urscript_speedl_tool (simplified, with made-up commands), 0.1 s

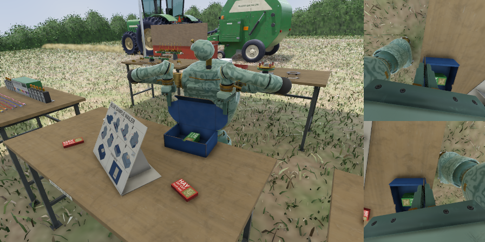R -87 418 1156, 2 100 5, 26 -5 96, 6. L 213 415 995, 3 100 6, -63 7 -77, 5. Base. Camera 623, -2 42 91, 100 4 0

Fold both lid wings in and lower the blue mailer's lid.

right: speedl(in_tool([-0.005, -0.049, 0.000, -0.05, 0.00, -0.75]), a=5)
right: rq_move(238)
left: speedl(in_tool([-0.001, 0.051, 0.001, 0.08, -0.01, 0.78]), a=5)
left: rq_move(237)
set_base([0.000, 0.000, 0.00])
